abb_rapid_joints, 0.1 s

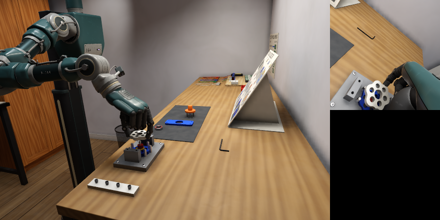R joints 17 62 -16 95 56 -57 13, 549 -400 77, 1 2 -100, 100 1 1, 31, tips 16 15 124, 15 77 125, 6 45 62, -11 42 56, -22 42 51. Torso joints 710. Base. Camera 832 -896 318, -35 89 -30, 94 35 -6
MoveAbsJ [16.5,62.1,-16.3,94.7,56.2,-57.1,13.4], vmax, fine, tool0;
g_MoveTo 30.9;
Set_thumb [15.9,14.9,124.4];
Set_index [15.4,76.8,125.2];
Set_middle [6.3,44.7,62.4];
Set_ring [-10.5,42.4,55.9];
Set_little [-22.0,41.6,51.0];
Set_torso [710.4];
Set_base [0.0,0.0,0.0];

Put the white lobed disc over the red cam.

MoveAbsJ [16.0,61.7,-16.5,93.7,56.1,-56.0,12.6], vmax, fine, tool0;
g_MoveTo 15.7;
Set_thumb [16.9,30.0,122.4];
Set_index [16.9,61.7,122.5];
Set_ring [-10.7,42.6,55.6];
Set_little [-21.2,40.7,51.6];
Set_base [-0.2,-0.2,0.0];
